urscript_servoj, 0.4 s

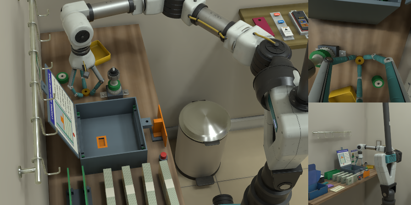R joints 100 50 -88 73 -90 94 -140, 645 -313 16, 0 0 -100, 96 -29 0, 29, tips 0 -21 199, 18 10 199, -19 10 199. Torso joints 251. Base. Camera 495 790 1276, -5 -64 -77, -100 4 4
servoj([1.7371, 0.8783, -1.5414, 1.2823, -1.5735, 1.6361, -2.4473])
rq_move(212)
set_thumb([0.000, -0.021, 0.199])
set_index([0.018, 0.010, 0.199])
set_middle([-0.019, 0.010, 0.199])
set_torso([0.251])
set_base([0.000, 0.000, 0.0000])

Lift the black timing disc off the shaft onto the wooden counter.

servoj([1.8453, 0.8714, -1.5015, 1.2746, -1.5423, 1.7729, -2.4431])
rq_move(205)
set_thumb([0.000, -0.024, 0.199])
set_index([0.020, 0.012, 0.199])
set_middle([-0.021, 0.012, 0.199])
